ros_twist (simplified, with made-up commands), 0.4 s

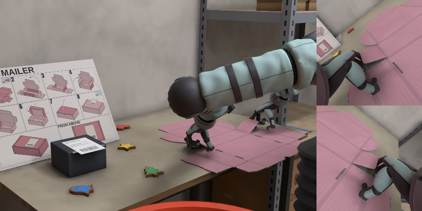R 478 -182 9, -12 22 -97, 99 -7 -14, 31, tips 13 10 91, 13 69 92, 5 37 63. L 477 156 9, -12 -22 -97, -99 -7 14, 31, tips 13 -10 91, 13 -69 91, 5 -36 62. Base. Camera -338 1103 471, 71 -66 -25, -68 -73 1

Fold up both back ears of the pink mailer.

right_twist: {linear: {x: -0.002, y: 0.075, z: 0.078}, angular: {x: 0.03, y: -0.01, z: 0.01}}
right_gripper: {position: 0.030}
right_thumb: {thumb_x: 0.000, thumb_y: 0.000, thumb_z: 0.000}
right_index: {index_x: 0.000, index_y: 0.000, index_z: 0.000}
right_middle: {middle_x: 0.000, middle_y: 0.000, middle_z: 0.000}
left_twist: {linear: {x: -0.003, y: -0.074, z: 0.080}, angular: {x: -0.03, y: -0.01, z: 0.02}}
left_gripper: {position: 0.030}
left_thumb: {thumb_x: 0.000, thumb_y: 0.000, thumb_z: 0.000}
left_index: {index_x: 0.000, index_y: 0.000, index_z: 0.000}
left_middle: {middle_x: 0.000, middle_y: 0.000, middle_z: 0.000}
cmd_vel: {linear: {x: 0.000, y: 0.000}, angular: {z: 0.000}}
